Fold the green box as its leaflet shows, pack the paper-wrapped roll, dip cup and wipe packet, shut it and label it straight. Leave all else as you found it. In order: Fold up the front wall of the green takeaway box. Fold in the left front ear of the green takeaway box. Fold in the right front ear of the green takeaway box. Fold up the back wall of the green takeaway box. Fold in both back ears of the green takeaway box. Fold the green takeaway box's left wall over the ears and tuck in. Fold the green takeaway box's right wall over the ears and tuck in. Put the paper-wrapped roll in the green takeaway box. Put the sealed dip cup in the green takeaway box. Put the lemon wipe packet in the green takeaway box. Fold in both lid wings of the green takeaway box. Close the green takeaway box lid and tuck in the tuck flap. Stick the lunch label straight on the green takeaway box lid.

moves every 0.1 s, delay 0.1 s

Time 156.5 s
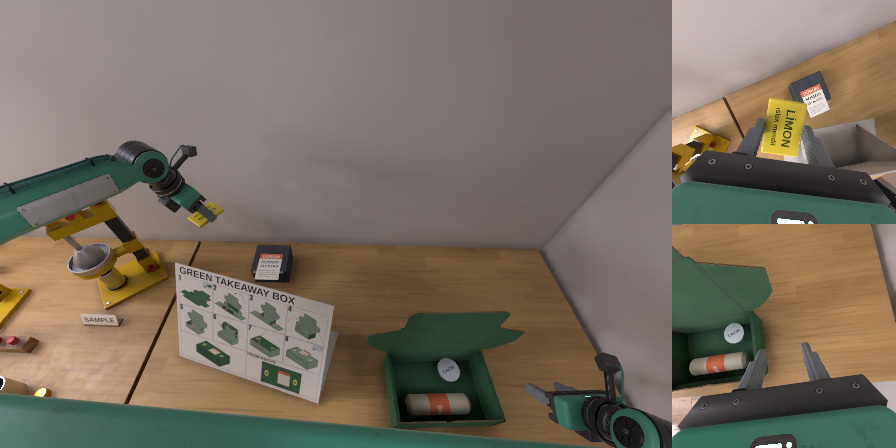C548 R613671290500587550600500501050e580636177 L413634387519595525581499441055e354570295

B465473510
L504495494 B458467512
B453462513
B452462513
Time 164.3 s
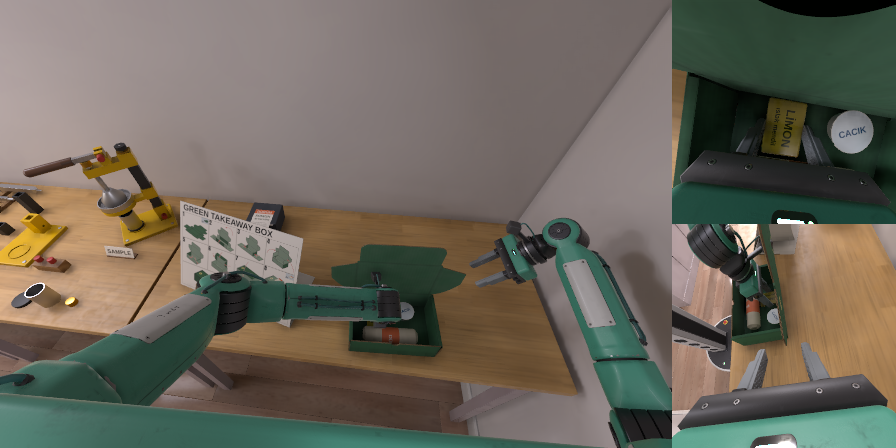C548 R592661356435576503507502600050e622631261 L532709348502595531600500493055e445623317

hold
L499499499
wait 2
L499494497
L499487495
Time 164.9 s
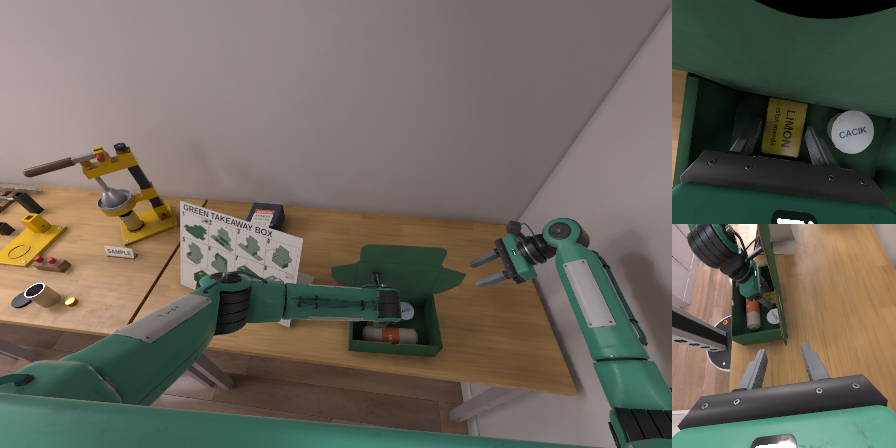C548 R592661356435576503507502600050e621631261 L532709348502595530600500493065e445623317

L498476492
L498466489
L497457487e490487512
L496453486500502500500e490484514
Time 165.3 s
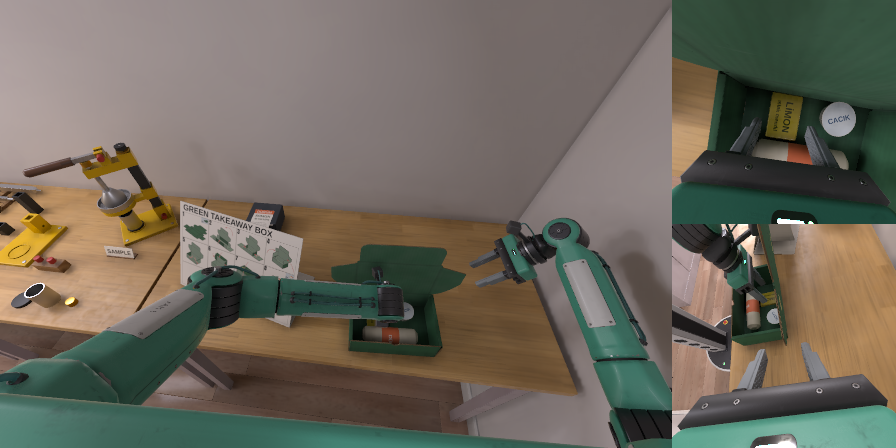C548 R592661356435576503507502600050e621631261 L532697344503595530600500493065e441621319

L493453490500505501500e487482514
L490455494499509501500e484481514
L485457499499513501500e479477515
L482460503499516501500e476475515
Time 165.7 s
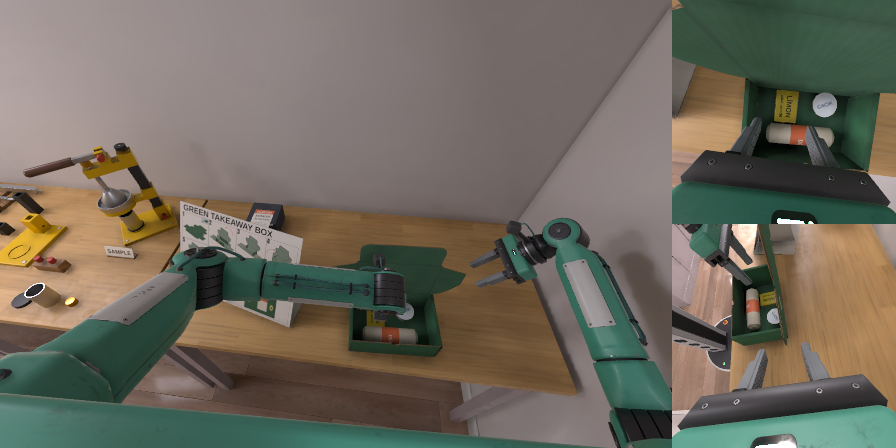C548 R592661356435576503507502600050e621631261 L528677341505595530598500482065e434614325

L481462505499517501500e474473514
L480463506499518501500e474473512
L481465507499518501500e474473510
L481469508498518501500e475474508
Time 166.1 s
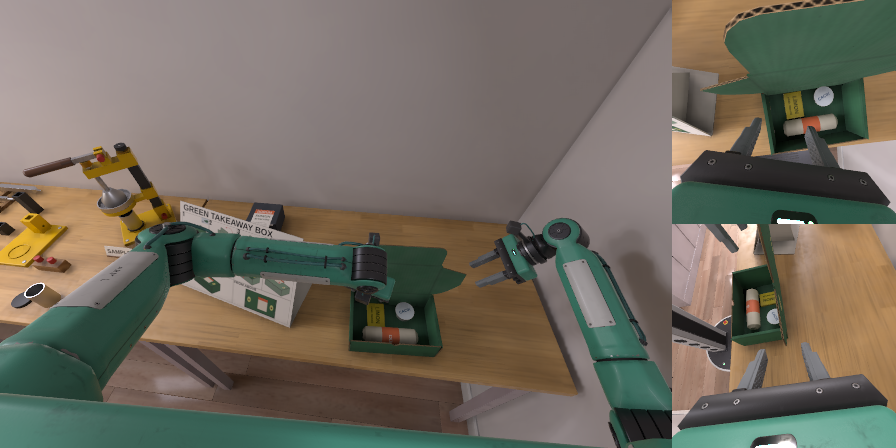C548 R592661356435576503507502600050e622631261 L520661343511596527590501457065e423602331

L481476509498518501500e476476506
L481482511499519501500
L481487513499519501500
L481489513499518501500
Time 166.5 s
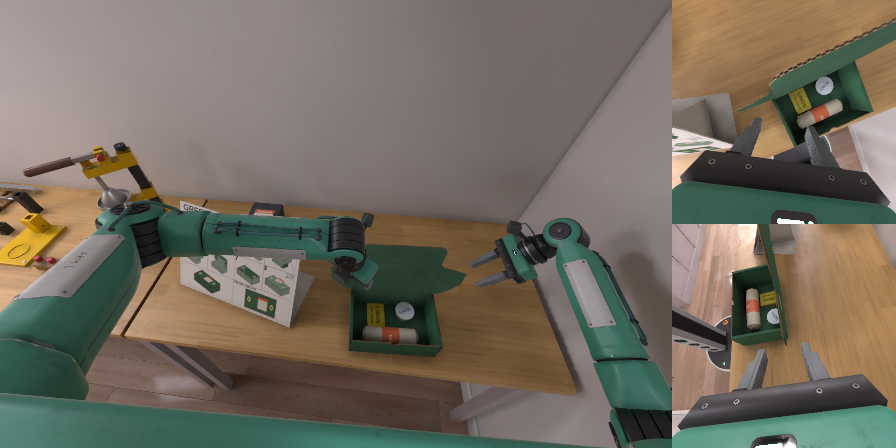C548 R592661356435576503507502600050e622631261 L513651348516596521575502434065e412592333

L481490514499518501500
L482491513499518501500
R497501499 L483493512499518501500
R494503500 L484498511499518501500
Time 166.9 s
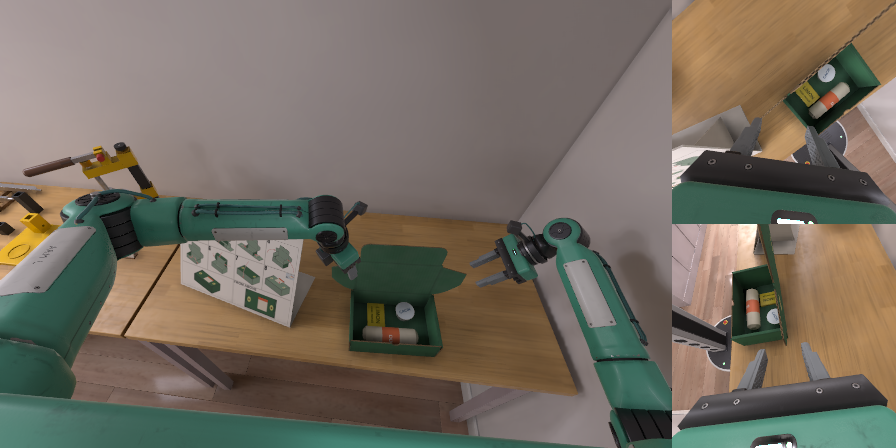C548 R592661356435576503507502600050e622631261 L505648355520597514554501416065e404585333

R491506500 L485503510499519501500
R488509501 L486509508499519501500
R486511500 L488514506499518501500e496500498
R486512500 L488518505498518501500e499501499
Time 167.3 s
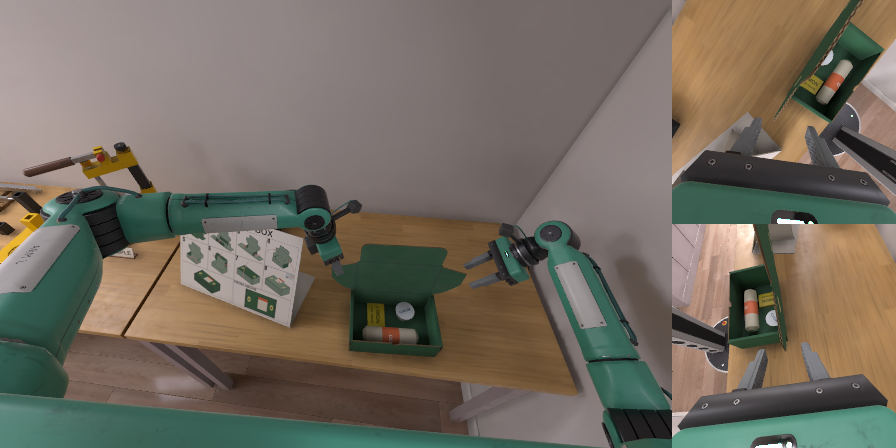C548 R588665357435576503507502600050e620632261 L500650359521597507529500404065e399583332

R489510500 L490518504499518501500e500503499
R493506499 L491518504499518500500e502505499
R495502499 L495519503499515500500
L501519502500511501500
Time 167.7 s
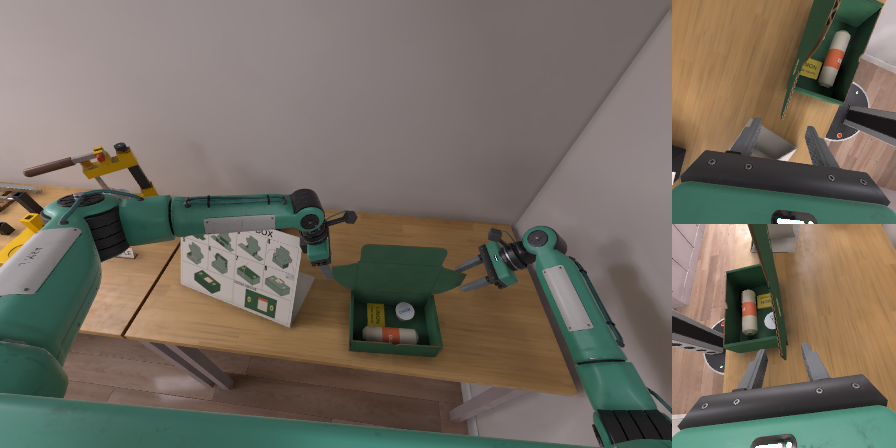C548 R585669357436576503507502600050e618634261 L496659361521598499503498400065e398584331

L507518500500508501500
L511516499500504500500
L512513498
L508509498
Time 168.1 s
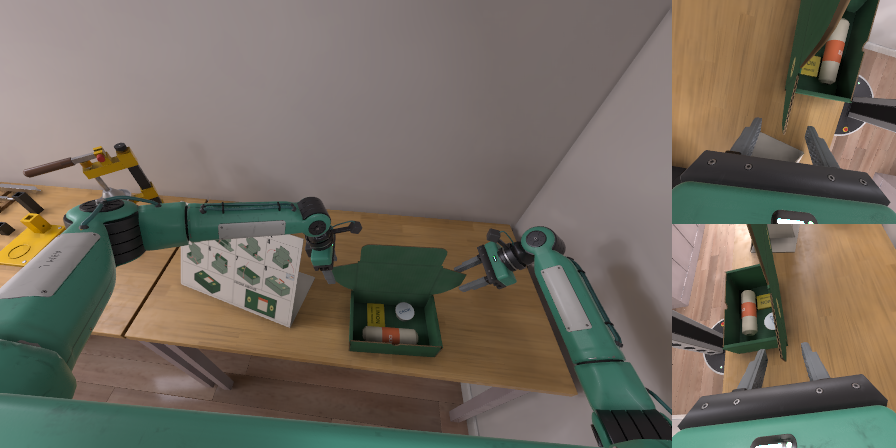C548 R584669357435576503507502600050e617634261 L499667362521598496493498400065e403588331

R499499498 L504505498
hold
hold
hold
R499499499500500500460 L499499499500500500460
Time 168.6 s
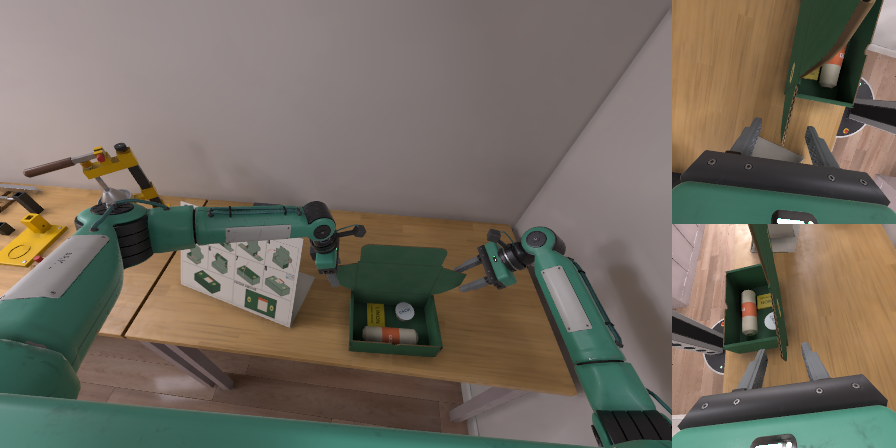C548 R584669357435576503507502600050e617634261 L501669362521598497493498400065e406590332

R499499500499500500460 L500499500500500500460
R499499500500500500460 L500499500500500500460
R499499499500500500472 L499499499500500500460
hold
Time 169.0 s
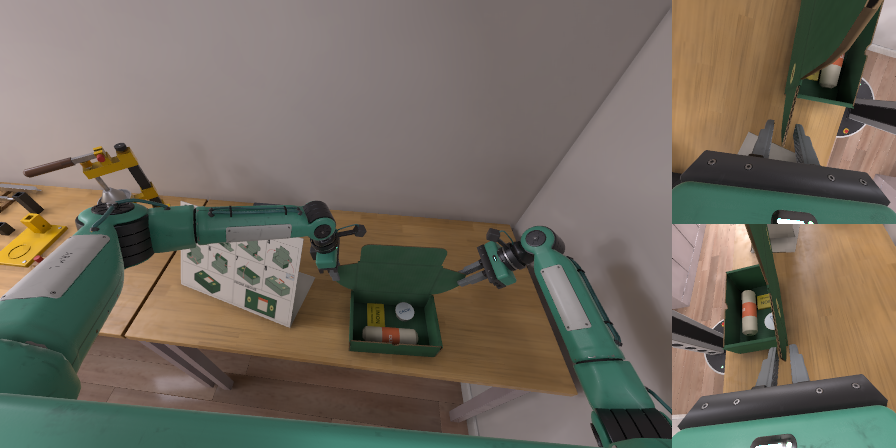C548 R584669357435576503507502600009e617634262 L501669362520598496493498400022e406590332

hold
hold
R499498499
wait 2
L499499498500499500500
R499498497500503499500 L499499497500497500500
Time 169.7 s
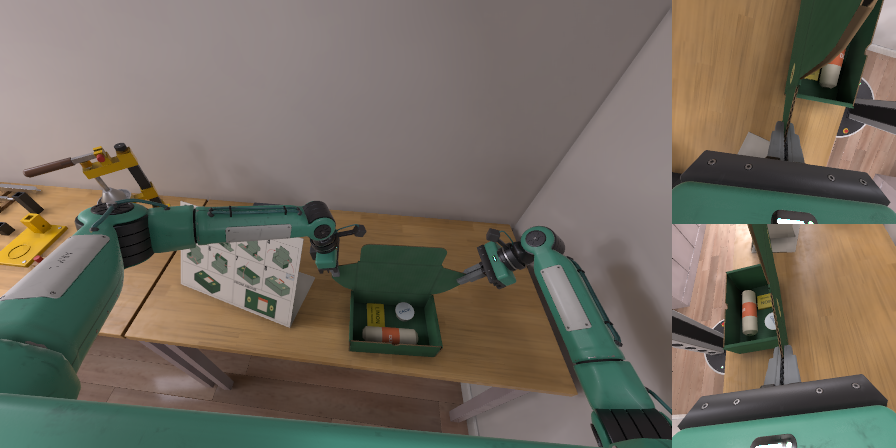C548 R584669357435576503507503600002e617634262 L501669362520598496493498400002e406590332

R498498495500508499500 L500499495500493500500
R498499492501513499500 L500498492500488500500
R496499490501516499500 L500498490501483500500
R495499489501518499500 L501499489501481500500e498502499
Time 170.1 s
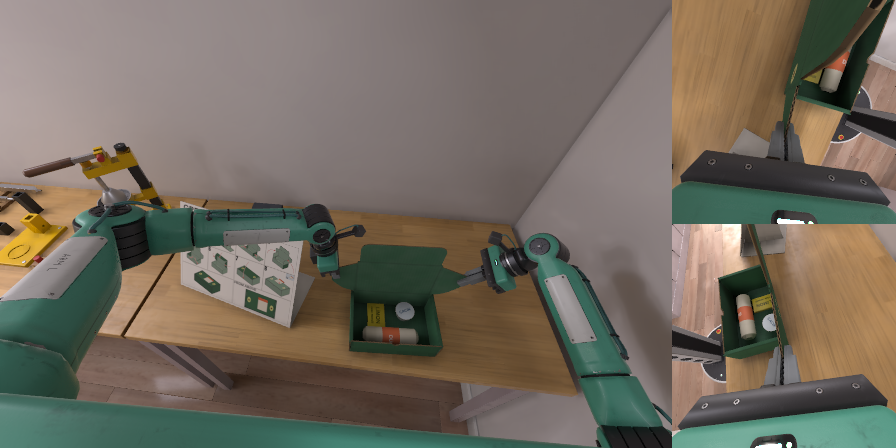C548 R584669355437576512522502598002e617636256 L501669359520598500507498400002e405591331

R494499489501518499500 L501499489501481500500
R494500490501519499500 L502499489501482500500
R493500490501519499500 L503499489501481500500
R492500490501518499500e483511476 L504500489501481500500
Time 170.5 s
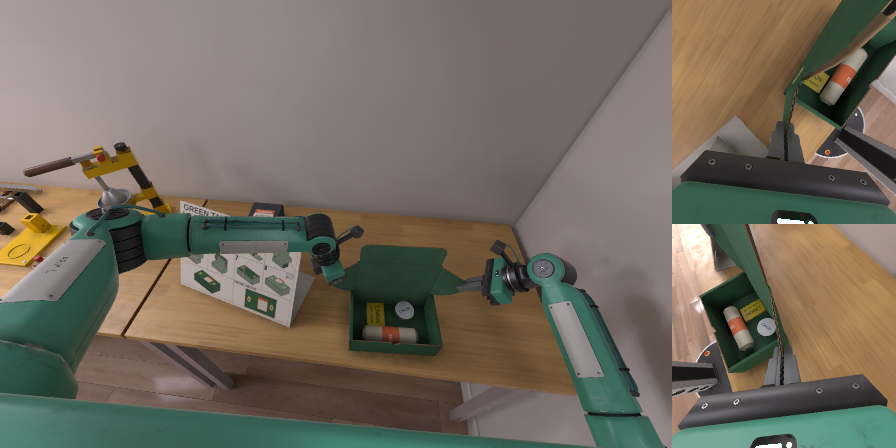C548 R582668351443576531548500588002e615640243 L502668356519598507535500406002e403592330

R492500491500518500500 L505499490500481500500
R491500492500518500500 L506499491500482500500
R491500493500519500500 L506500491500482500500
R490500493500518500500 L507499491500482500500
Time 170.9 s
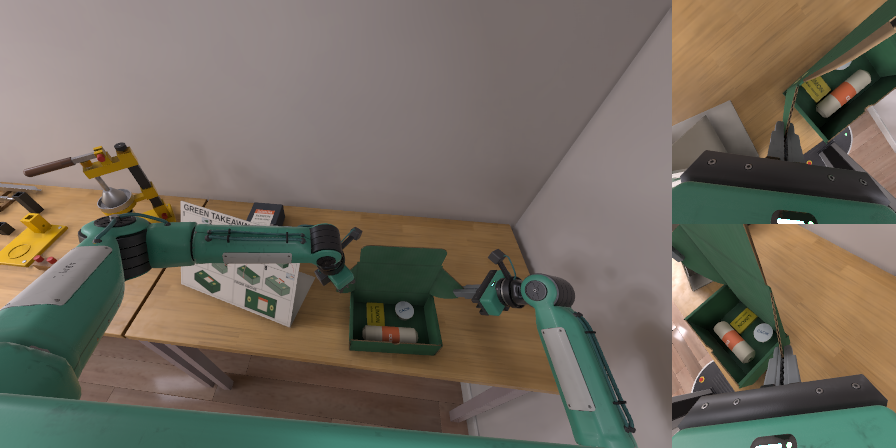C548 R580669348454577545571500571002e608645232 L504669352516598513560501420002e405596329

R490500493501518500500 L507499491500482499500
R490500493502518500500e467511482 L508500492502482499500
R489501492503518500500e462511482 L508500492503482499500
R489501493504518500500e461510482 L508500491503482499500
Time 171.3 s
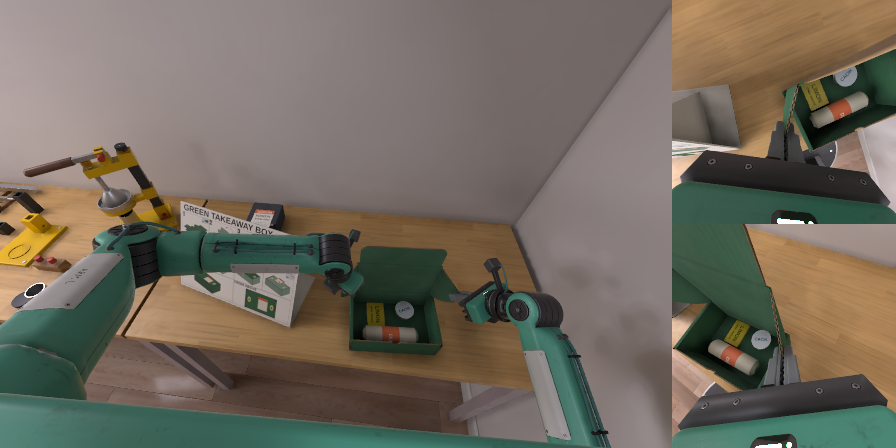C548 R577669345469576557588499548002e596649224 L507669349512597518580501440002e408600328

R489502493504517500500e458508483 L508501491503482499500
R488503493504517501500 L508501492504482498500
R488503494505517501500 L509502492505483498500e513511497
R488504494506517501500 L509502492506483498500
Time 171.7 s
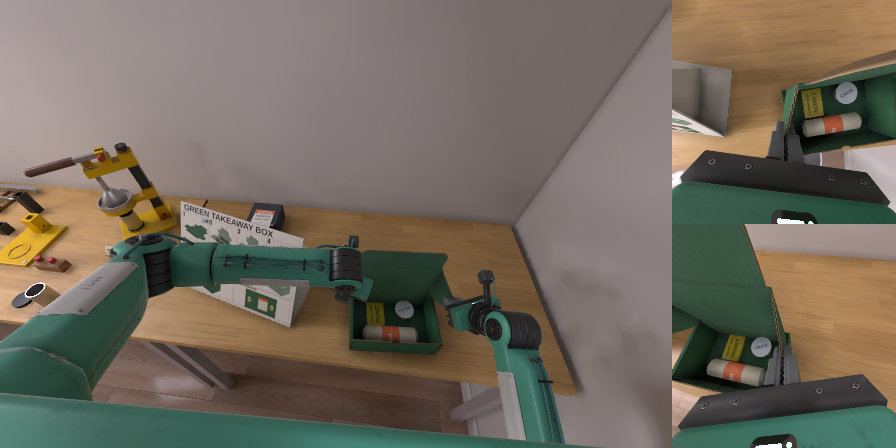C548 R573670342486572568597498522002e578652216 L510670346508596527593502464002e413606327

R489504494507516501500 L509503492506483497500
R489506493509516502500 L509504492508484496500
R490507492511514502500 L508506491510486497500
R491509491513511501500 L506507490512489497500
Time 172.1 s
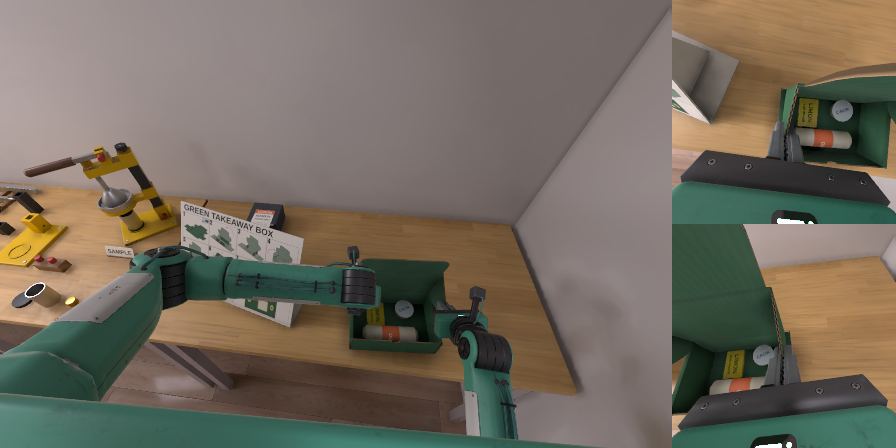C548 R569672340502563577600500497002e555652207 L514672343504592539599501489002e419612324

R493511491515508501500 L504509489515492497500e509514491
R495513490517504500500 L503511489517496497500e507513491
R497515490518501498500 L501513490518499498500e505513490
R499515491517498497500 L500514490518501500500e505513490
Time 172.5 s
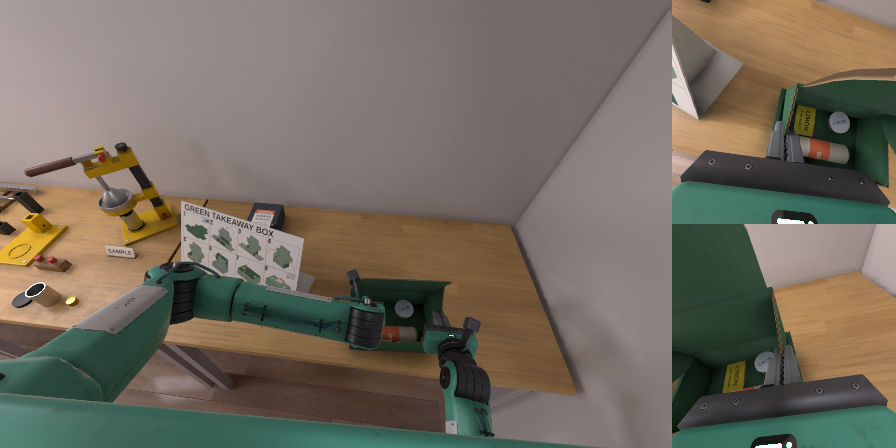C548 R568676337510543589599504487002e545646197 L515677339502581559600497499002e423619320

R500513492515497497500 L499512492516503501500e505510492
R501510494511497497500 L499509494512504501500e503506495
R501507496507498497500 L499506496508503501500
hold
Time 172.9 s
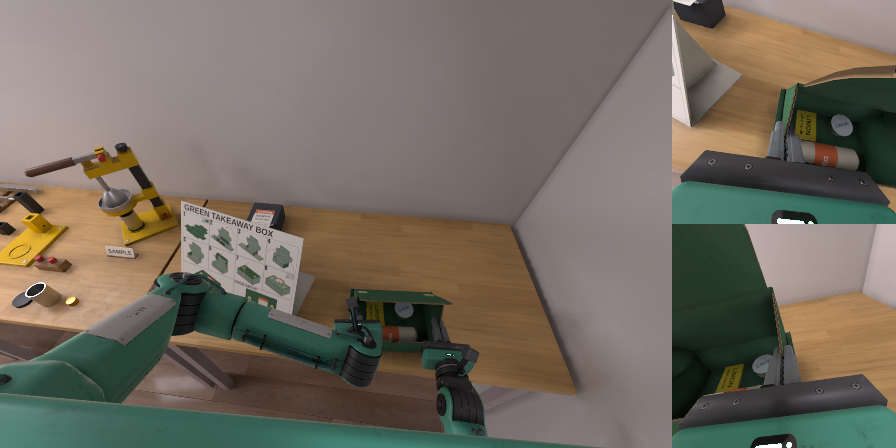C547 R568681334508523597600503491002e555645191 L514681337504567574600498496002e424623317

hold
hold
L500499498500501500540
L500497495500501500540
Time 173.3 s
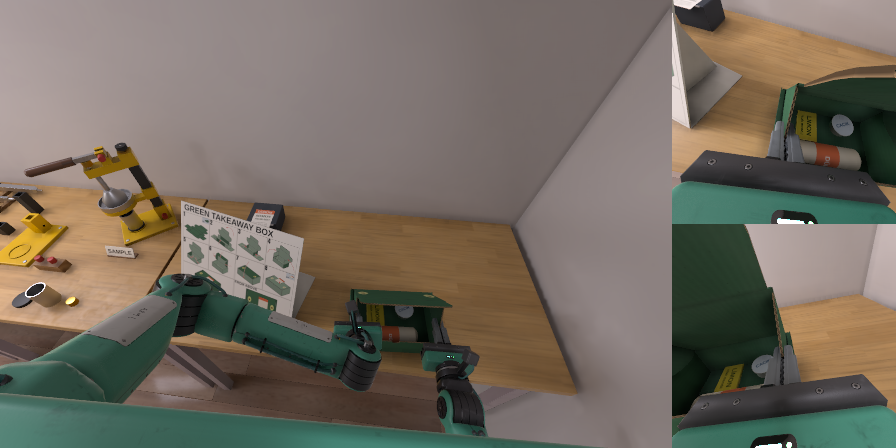C548 R568682334508522597600502491002e557645191 L514682337504566575600499495002e424623317

L497491485500501501540
R499500499 L494484477500502502529
L488481477499505504500e490494504
L482481483498508506500e484486509
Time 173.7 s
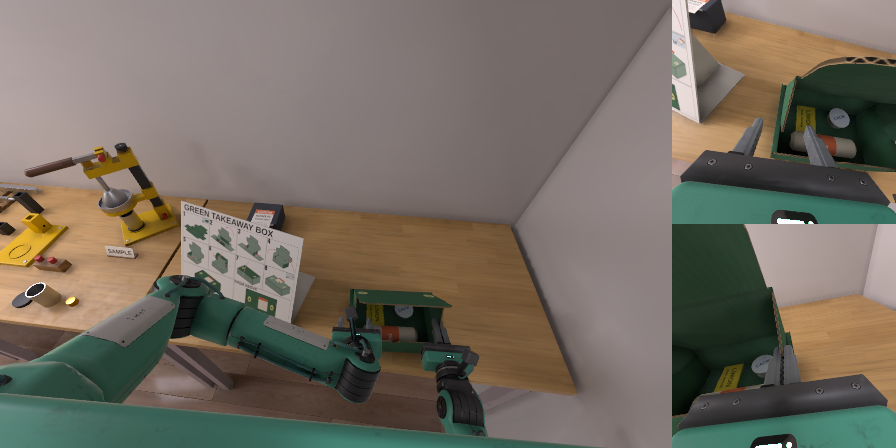C547 R568682334508522597600502491002e557645191 L513677330506566575600501492060e423624316

L475484493497511508500e475479512
L472487501497513509500e470474513
L473488506496514510500e470470514
L478486509496515510500e475468514
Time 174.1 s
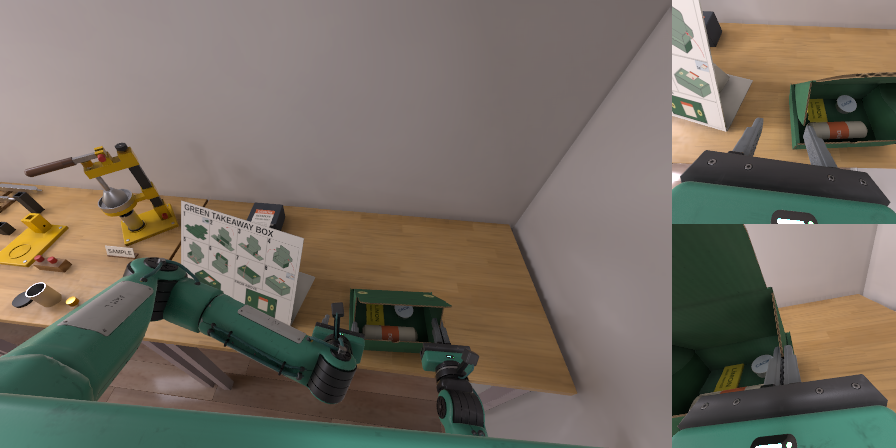C547 R568682334508522597600502491002e557645191 L502671328510570570596512474060e413615321

L487483515496515510500e482466515
L495481520496514511500e489465517
L499479523496514511500e494463517
L500479523496514510500e495462516
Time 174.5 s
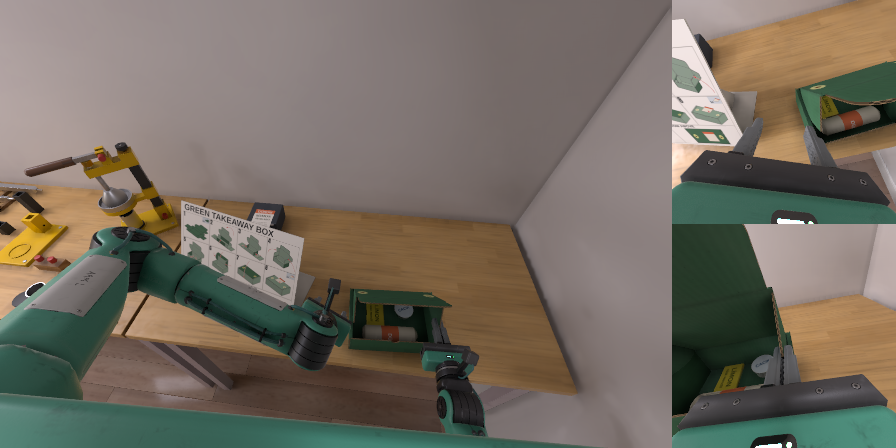C547 R568682334508522597600502491002e558645191 L498664335513576563585524453060e405601327

L504479522496514510500
R500500499500500499500 L508480519496515510500
L516482515496515510500
L522483512497514511500
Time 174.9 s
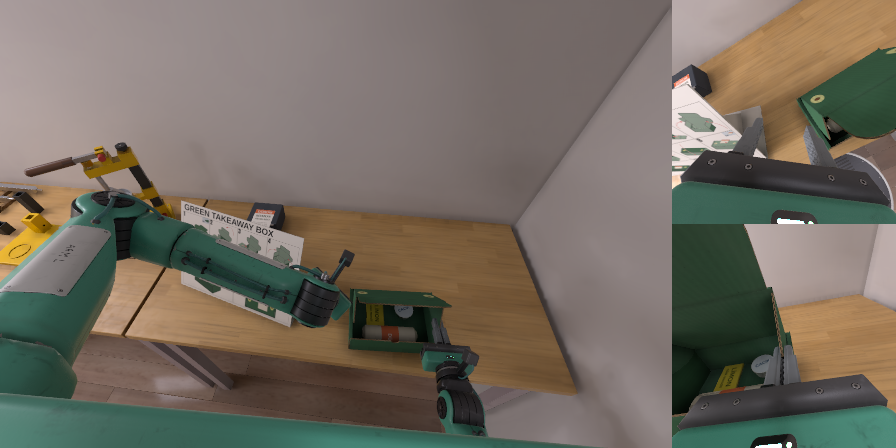C548 R568682334508522597600502492002e558645190 L500655344514582556568533434060e405586334

L526483510497514510500
L527484509496514510500e529473514
L527487505496514510500
L528491500496514510500
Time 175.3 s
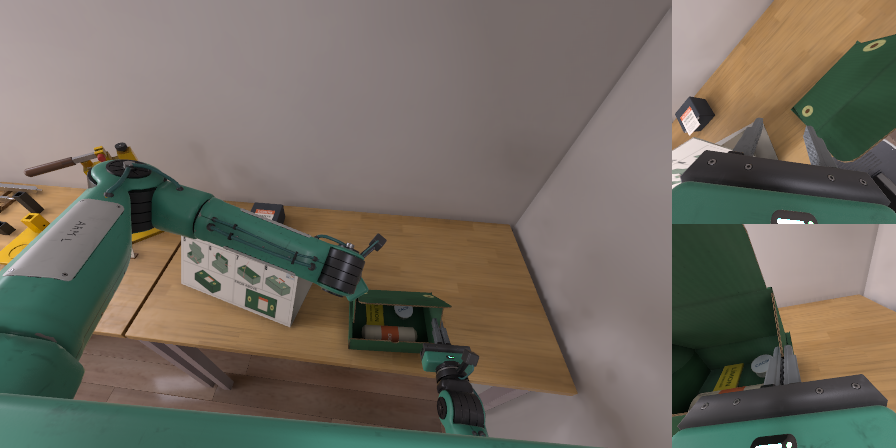C548 R568682334508522597600502492002e558645190 L511649349512587548547538420060e416574340

L530493496496514510500
L530494494496515510500
L530495493497515510500
L530496491497514510500
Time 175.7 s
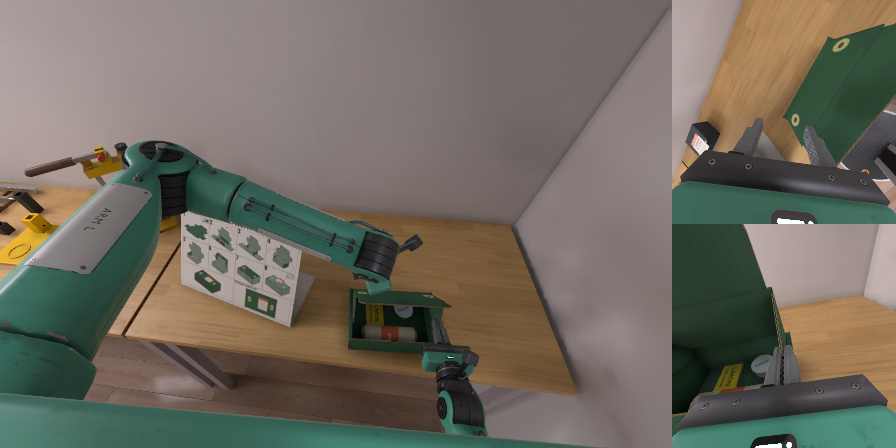C548 R568682334508522597600502492002e558645190 L524646348508591541522538410060e431568343

L528497488496514510500e537489501
L525499485496513509500
L516506481496509506500
L508514479495505504500
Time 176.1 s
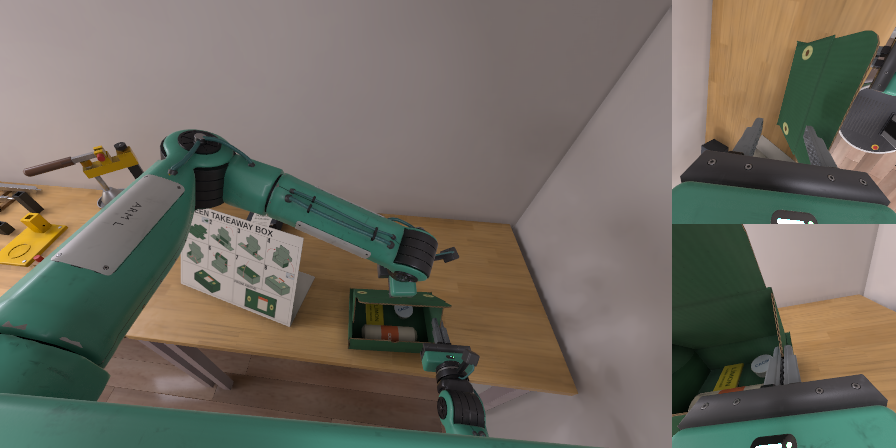C548 R567681334508522597600502492002e557645190 L535645342503594534498534406060e447564344

L502523480492502502500
L500528484490501500500
L499533491490500500500
L499535499491499500500
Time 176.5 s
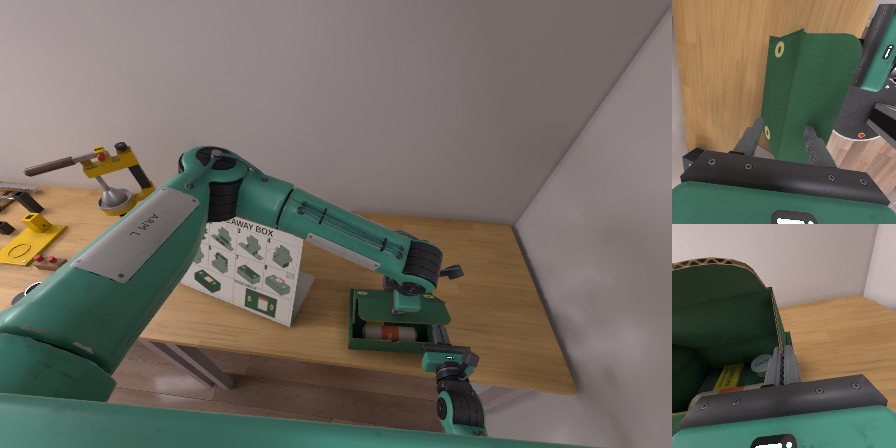C548 R568682334508522597600502492002e558645190 L537655335501597522494522403060e451570343

L499531507494499500500
L499527513497499499500e500515496
L499519513e501507498
L499512510e501506498
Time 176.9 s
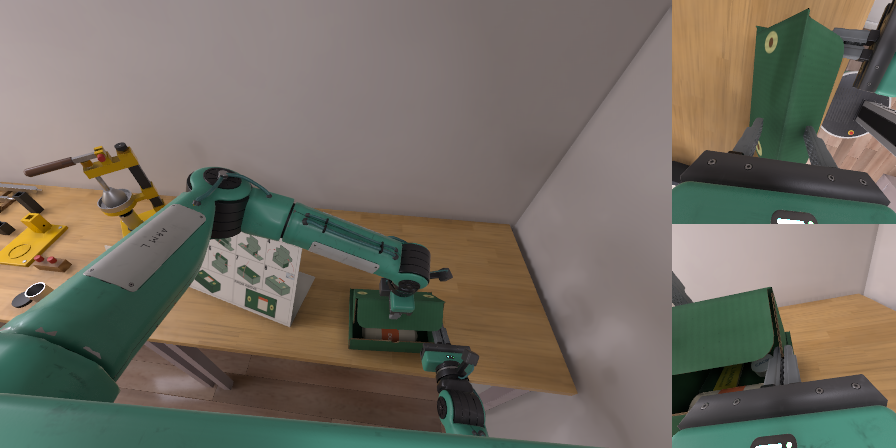C548 R568682334508522597600502492002e558645190 L537667338501599513494513401061e450579341

L499506506501500500500e501504499
hold
hold
L498500501
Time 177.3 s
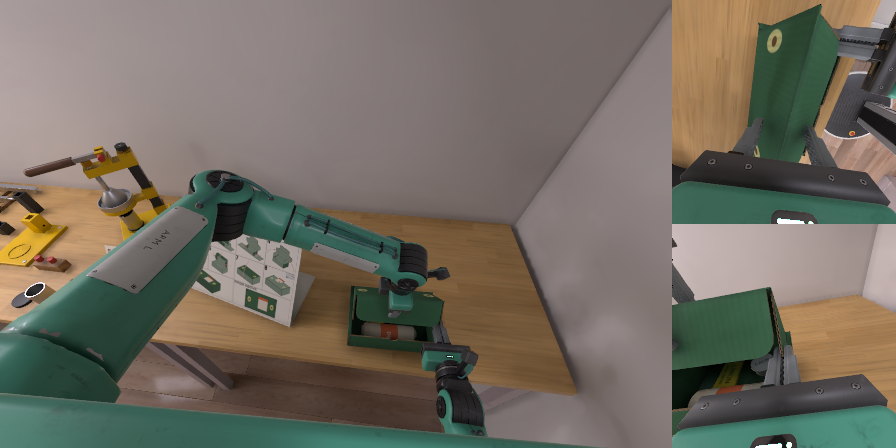C548 R568682334509523597600501491002e556645191 L537669340501599513494513401061e451580340

R499499499500499501538 L498500501501500500482
hold
hold
R499499498501500500500
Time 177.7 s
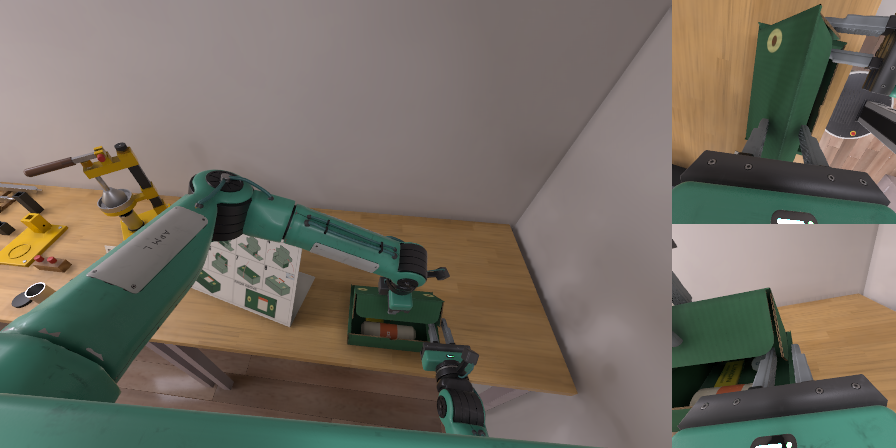C548 R568682334508523597600501492034e557645191 L537669340501599513493513401045e451580340

hold
hold
hold
R499498495
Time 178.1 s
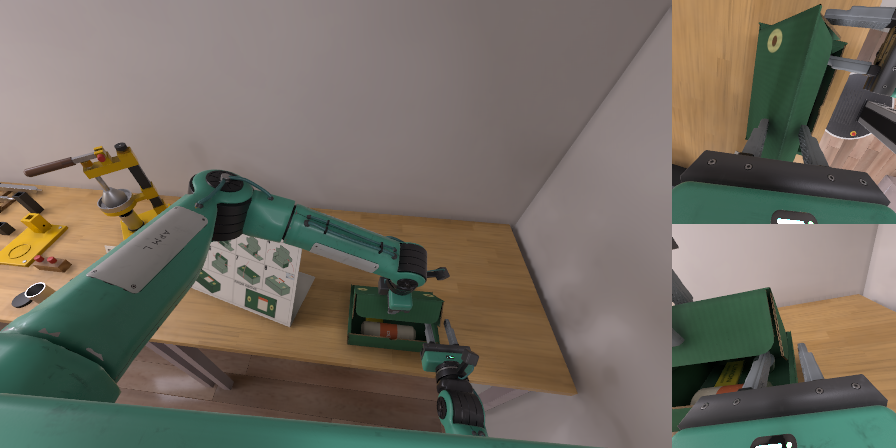C548 R568682334508522597600501492040e557645190 L537669340501599514493514401045e451580340

R498496487
R496493472
R495490461
R496491464
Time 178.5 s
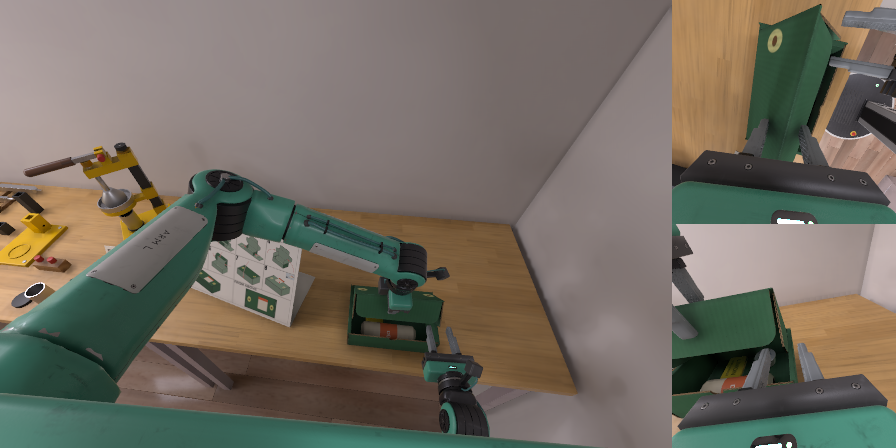C548 R567680325508523597600501491040e557642185 L537669340501599514494514401045e451580340

R497494475 L499501499501499500500
R498497489 L499502498503499500500
R499498497 L499505496505500499500
L498510492510500499500
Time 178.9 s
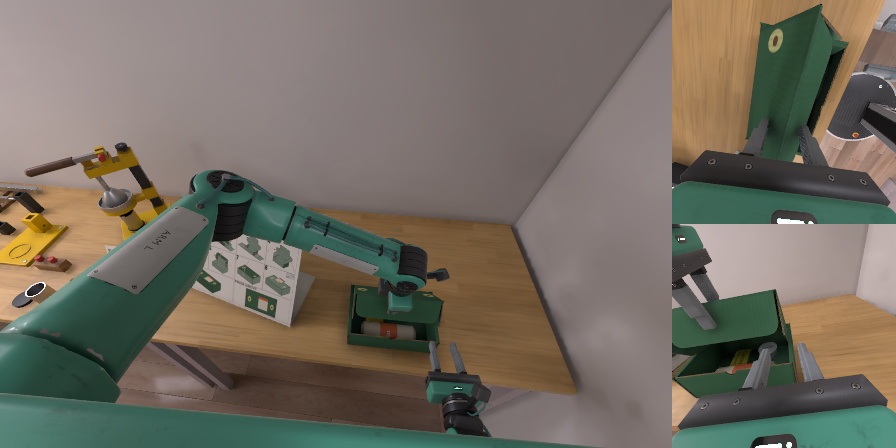C547 R566678317508522597600501491040e557636176 L537670340501599517494517402044e451580341

L498514490515499499500
L498516489518499499500
L498517489519500498500
L499517490518500498500
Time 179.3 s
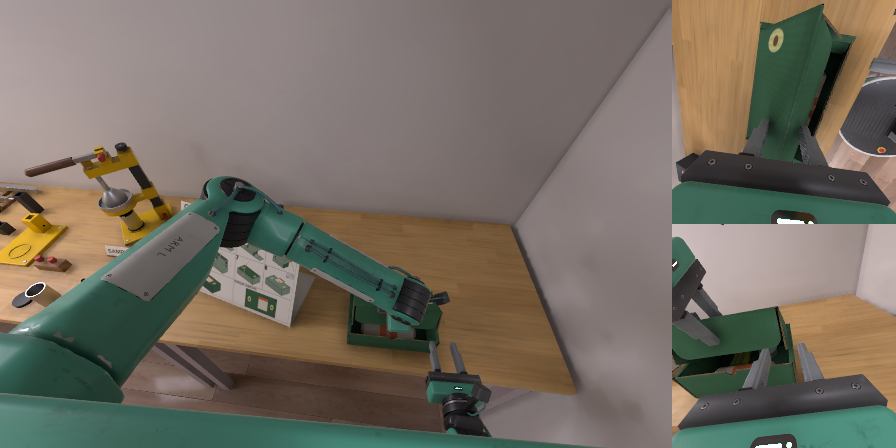C547 R566678317508522597600501491040e556636175 L536676336503592538495538408044e454583339

L499516492517500498500
L499514493514500498500
L499510495510500499500e507516492
L499505497505500500500
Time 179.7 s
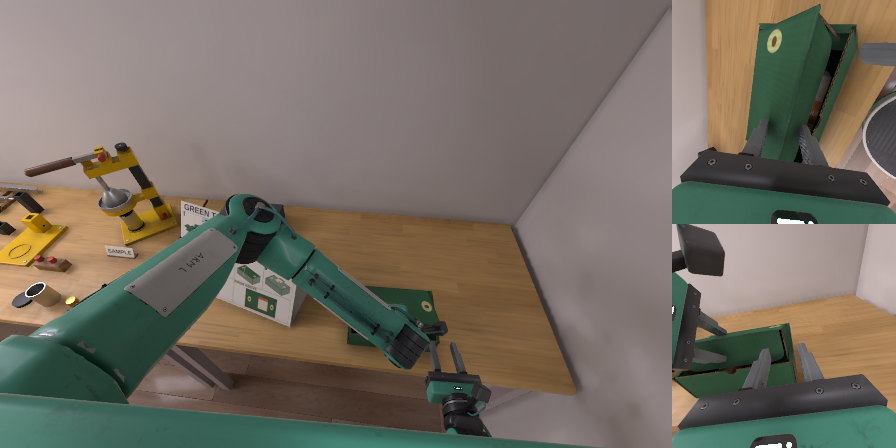C547 R566678317508522597600501491040e556636175 L536682334505581558496559419045e460590336

L499501498
hold
hold
R502498499497498499500 L496497494498501500503
R504496499493496499500 L494496488495502501500
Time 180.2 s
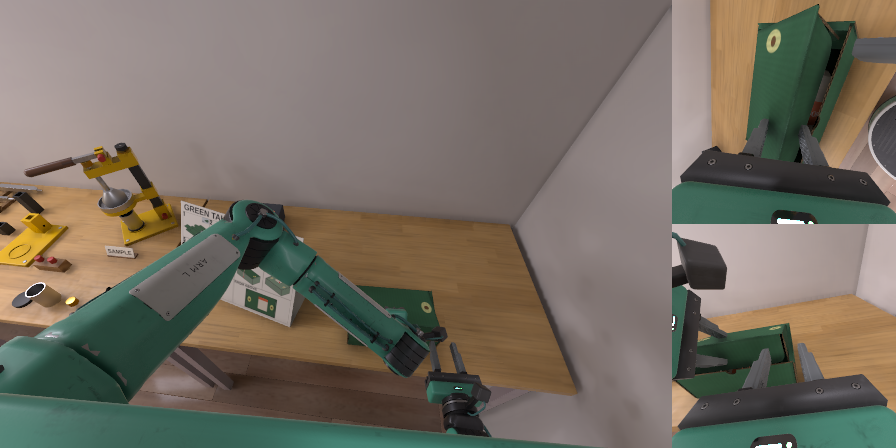C548 R566678317508522597600501491040e556636175 L536683333505580560496561421045e461592334

R507493499489494499500 L493501484492502502500
R510491499486492499500 L493509483491501502500
R511490499484491499500 L494517487492500501500
R511491499484491499500 L497522492494500501500
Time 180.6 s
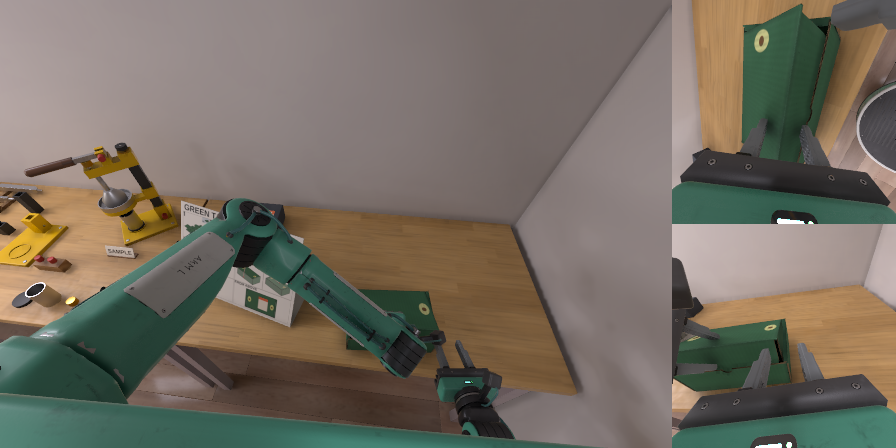C547 R570676317500537593600499500040e568635175 L534684328505585552492552415048e458592335

R510491500484491500500 L498521495
R510489502485491501500 L498517497498500500500
R507488509487492505500 L498511498e502504498
R503487517489494509500 L498506499
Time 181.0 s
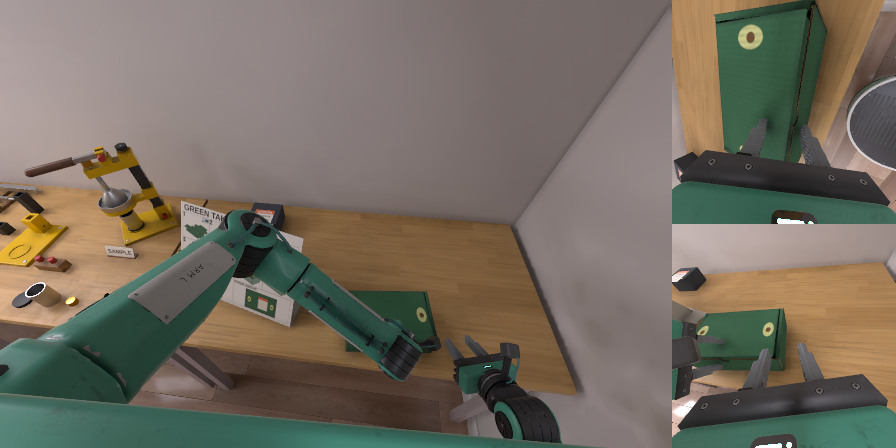C547 R574672317488558581599501514040e591634180 L533692325504588547492547412048e457598333

R500486523490495513500 L499495500499500500500
R499485526491495515500 L498483501498500500500
R499485527492495515500e532501545 L494469499497501500500
R498484528492496515500e525501544 L488461493496501501500
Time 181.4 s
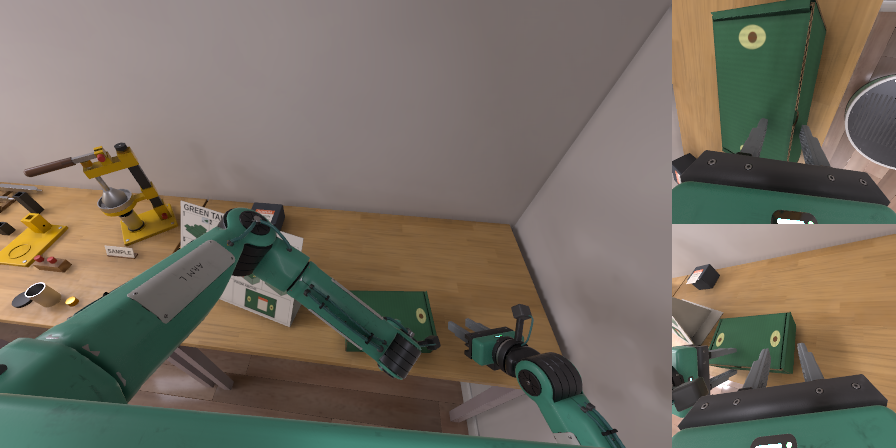C548 R575666327470565570595522521040e610635197 L533690325504589546492546411048e457596334

R496485528492496515500e520501545 L478462483495501501500
R493487528492496516500 L470466474495502500500
R487491530491496516500 L466470471495502500500
R482493534491496516500 L465470470495502501500e475483507
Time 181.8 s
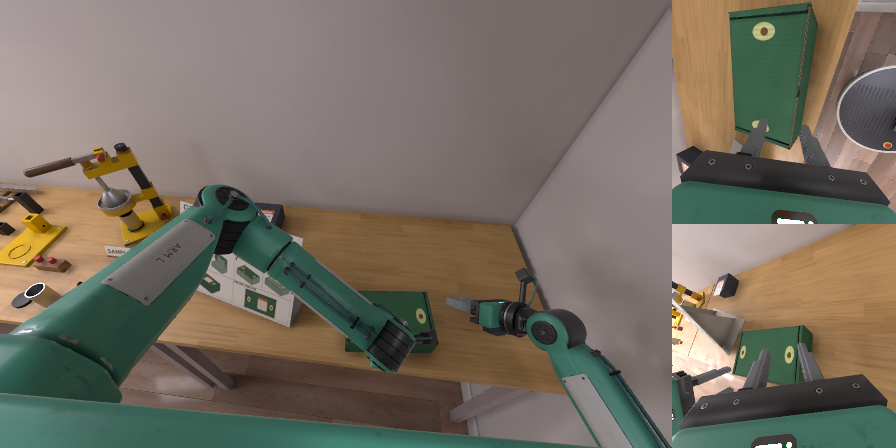C548 R574661339450564559586546523040e619635216 L524675319505592539489540409048e448586339

R479496535492496515500 L465470470495502501500e478481506
R478497535492496515500 L465470470495502501500
R478496535492495516500 L464471470494503501500
R479495534492496515500 L466472470494502501500
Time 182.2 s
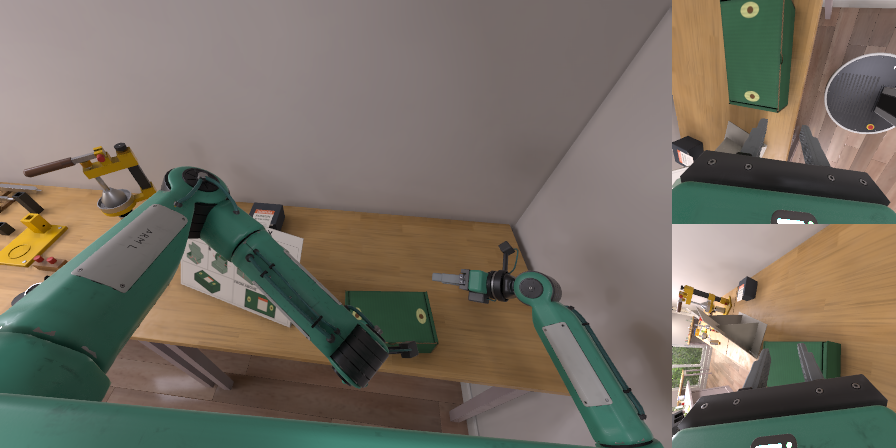C548 R565659355432557547571567521040e616639237 L510662306505595532486533407048e437579341

R482495527494497512500 L473477476496501501500
R487496518496498508500 L481485484498501501500
R494498508498499504500 L491492491
L497497496
